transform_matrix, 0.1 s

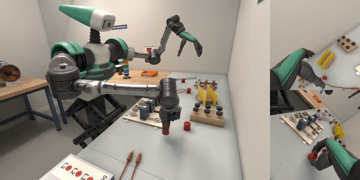R 569 -197 861, -1 -2 -100, -19 98 -1, 22, tips 15 28 124, 24 65 125, 6 66 125, -10 40 59, -21 40 54. L 565 248 1087, 0 0 -100, -100 0 0, 96, tips 15 12 123, 21 -106 124, 4 -106 125, -13 -107 122, -28 -104 102. Base. Camera 718 -676 1216, -47 81 -36, 87 49 -6
right matrix: -0.982 -0.189 -0.007 0.569 -0.189 0.982 -0.016 -0.197 0.010 -0.015 -1.000 0.861; gripper: 0.022; thumb: 0.015 0.028 0.124; index: 0.024 0.065 0.125; middle: 0.006 0.066 0.125; ring: -0.010 0.040 0.059; little: -0.021 0.040 0.054
left matrix: 0.000 -1.000 -0.001 0.565 -1.000 0.000 0.000 0.248 0.000 0.001 -1.000 1.087; gripper: 0.096; thumb: 0.015 0.012 0.123; index: 0.021 -0.106 0.124; middle: 0.004 -0.106 0.125; ring: -0.013 -0.107 0.122; little: -0.028 -0.104 0.102
base: 0.000 0.000 0.000

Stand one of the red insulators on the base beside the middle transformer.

right matrix: -0.924 -0.382 -0.008 0.544 -0.382 0.924 -0.015 -0.136 0.013 -0.011 -1.000 0.866; gripper: 0.007; thumb: 0.016 0.043 0.120; index: 0.023 0.058 0.123; middle: 0.006 0.060 0.123; ring: -0.010 0.041 0.057; little: -0.021 0.041 0.052
left matrix: -0.001 -1.000 0.000 0.565 -1.000 0.001 -0.001 0.249 0.001 0.000 -1.000 1.087
